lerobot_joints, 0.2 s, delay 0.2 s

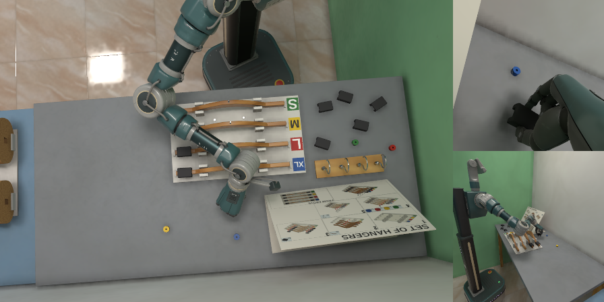R joints 29 53 -40 99 22 -83 79, 548 -353 826, -1 0 -100, 68 -74 -1, 15, tips 15 26 124, 16 67 125, 7 44 64, -10 41 57, -21 40 52. Torso joints 710. Base. Camera 540 -372 2119, -12 5 -99, 44 90 -1
{"j1.pos": 29.3, "j2.pos": 52.8, "j3.pos": -39.5, "j4.pos": 98.6, "j5.pos": 21.7, "j6.pos": -83.4, "j7.pos": 79.2, "grip.pos": 15, "thumb_x.pos": 15.1, "thumb_y.pos": 25.6, "thumb_z.pos": 123.9, "index_x.pos": 16.3, "index_y.pos": 66.9, "index_z.pos": 124.9, "middle_x.pos": 6.7, "middle_y.pos": 43.8, "middle_z.pos": 64.4, "ring_x.pos": -9.6, "ring_y.pos": 41.1, "ring_z.pos": 57.3, "little_x.pos": -21.4, "little_y.pos": 40.1, "little_z.pos": 51.9, "t1.pos": 710.1, "forward.pos": 0.0, "left.pos": 0.0, "turn_left.pos": 0.0}

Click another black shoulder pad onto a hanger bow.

{"j1.pos": 33.9, "j2.pos": 50.6, "j3.pos": -41.9, "j4.pos": 109.0, "j5.pos": 27.0, "j6.pos": -91.2, "j7.pos": 74.2, "grip.pos": 0, "thumb_x.pos": 17.2, "thumb_y.pos": 44.4, "thumb_z.pos": 118.8, "index_x.pos": 18.4, "index_y.pos": 49.0, "index_z.pos": 119.1, "middle_x.pos": 6.7, "middle_y.pos": 44.6, "middle_z.pos": 63.1, "ring_x.pos": -10.5, "ring_y.pos": 41.8, "ring_z.pos": 56.8, "little_x.pos": -21.6, "little_y.pos": 41.6, "little_z.pos": 50.5, "t1.pos": 710.4, "forward.pos": 0.0, "left.pos": -0.1, "turn_left.pos": 0.0}
